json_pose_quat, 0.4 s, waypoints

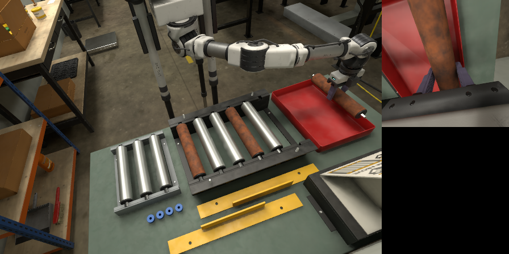R 645 522 94, 0 0 -100, -1 100 0, 47. Base. Camera 1137 -170 768, -65 8 -76, 28 95 -15
{"arm": {"position": [0.645, 0.522, 0.094], "rotation": [0.002, 0.005, -1.000, 0.001], "gripper": 0.047}, "base": [0.000, 0.000, 0.000]}

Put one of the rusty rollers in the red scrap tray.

{"arm": {"position": [0.645, 0.522, 0.075], "rotation": [0.001, 0.005, -1.000, 0.000], "gripper": 0.030}}
